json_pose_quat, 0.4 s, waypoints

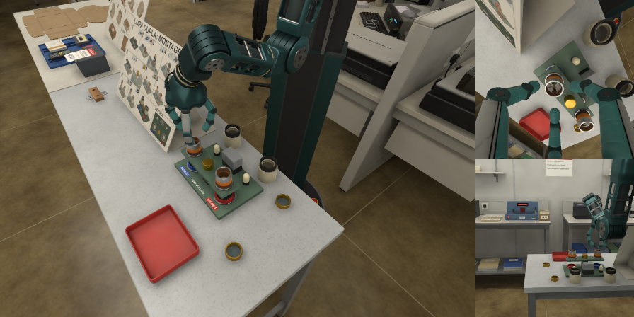R 373 -211 143, 0 0 -100, 15 99 0, 56, tips 0 -37 153, 32 18 152, -32 18 153. Base. Camera 818 76 588, -65 -23 -73, -35 94 1
{"arm": {"position": [0.373, -0.211, 0.143], "rotation": [0.001, -0.075, -0.997, -0.002], "gripper": 0.056, "thumb": [0.000, -0.037, 0.153], "index": [0.032, 0.018, 0.152], "middle": [-0.032, 0.018, 0.153]}, "base": [0.000, 0.000, 0.000]}

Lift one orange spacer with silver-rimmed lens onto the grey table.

{"arm": {"position": [0.374, -0.210, 0.125], "gripper": 0.047, "thumb": [0.000, -0.031, 0.151], "index": [0.026, 0.015, 0.151], "middle": [-0.025, 0.015, 0.151]}}
